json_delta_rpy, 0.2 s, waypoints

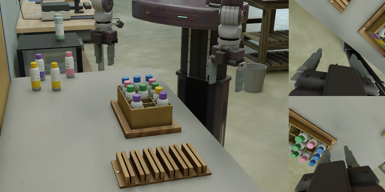R 323 -171 196, 1 0 -100, 14 -99 0, 47. L 264 319 196, 1 0 -100, -15 -99 0, 94. Base. Camera 1350 852 625, -72 -58 -37, -63 78 0

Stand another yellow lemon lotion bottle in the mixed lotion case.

{"right": {"position": {"x": 0.5, "y": -57.9, "z": 1.3}, "rotation": {"roll": -0.1, "pitch": 0.1, "yaw": -0.1}}, "left": {"position": {"x": 0.4, "y": 0.4, "z": 0.4}, "rotation": {"roll": 0.1, "pitch": 0.0, "yaw": 0.0}}, "base": {"forward": 0.0, "left": 0.3, "turn_left": 0.0}}
